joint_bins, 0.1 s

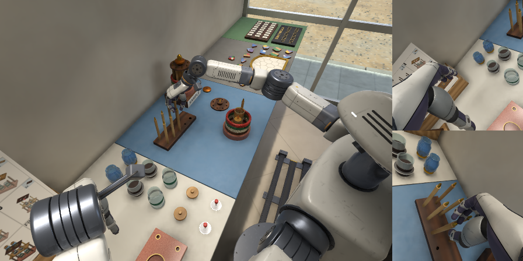R joints 95 9 -82 48 99 -64 -19, 712 19 166, 0 0 -100, 56 83 0, 18, tips 16 31 124, 24 64 125, 6 63 125, -10 40 66, -21 39 59. L joints 8 94 37 105 95 -96 18, 411 471 329, 0 0 -100, -100 0 0, 96, tips 15 12 123, 21 -106 124, 4 -106 125, -13 -107 122, -28 -104 102. Torso joints 574. Base. Camera 122 426 792, 51 -44 -74, -68 -73 -3

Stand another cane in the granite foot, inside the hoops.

127 128 128 128 127 129 128 27 127 129 128 128 127 128 128 127 128 128 128 128 128 128 128 128 128 128 128 128 128 128 255 128 128 128 128 128 128 128 128 128 128 128 128 128 128 128 128 128 128 128
